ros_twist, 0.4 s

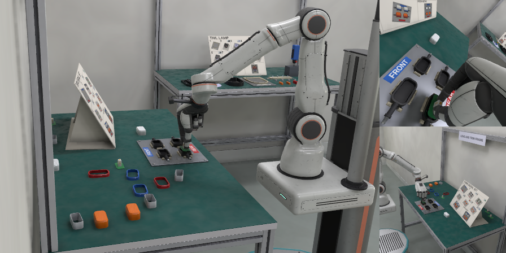R 437 -224 855, -1 0 -100, -3 -100 0, 0, tips 21 51 177, 23 81 178, 9 64 89, -14 60 80, -31 59 72. Base. Camera 966 1349 1459, -31 -90 -31, -95 31 4

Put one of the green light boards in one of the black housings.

twist: {linear: {x: -0.002, y: -0.001, z: -0.037}, angular: {x: 0.00, y: 0.00, z: -0.03}}
gripper: {position: 0.000}
thumb: {thumb_x: 0.000, thumb_y: 0.000, thumb_z: 0.000}
index: {index_x: 0.000, index_y: 0.000, index_z: 0.000}
middle: {middle_x: 0.000, middle_y: 0.000, middle_z: 0.000}
ring: {ring_x: 0.000, ring_y: 0.000, ring_z: 0.000}
little: {little_x: 0.000, little_y: 0.000, little_z: 0.000}
cmd_vel: {linear: {x: 0.000, y: 0.000}, angular: {z: 0.000}}
